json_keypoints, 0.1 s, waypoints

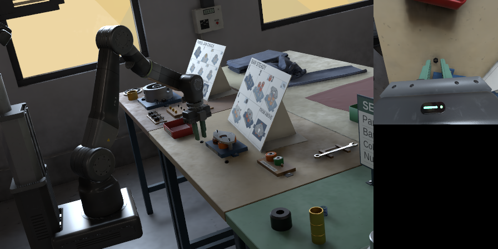R 502 201 30, 0 0 -100, 94 35 0, 24. Base. Camera 116 -1507 697, 18 93 -33, 95 -25 -17
{"arm": {"points": [501.4, 200.6, 150.0, 481.0, 193.2, 29.9, 522.3, 208.6, 30.0]}, "base": [0.0, 0.0, 0.000]}

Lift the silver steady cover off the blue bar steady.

{"arm": {"points": [504.3, 196.8, 187.8, 464.9, 181.5, 67.8, 543.3, 211.9, 67.7]}}
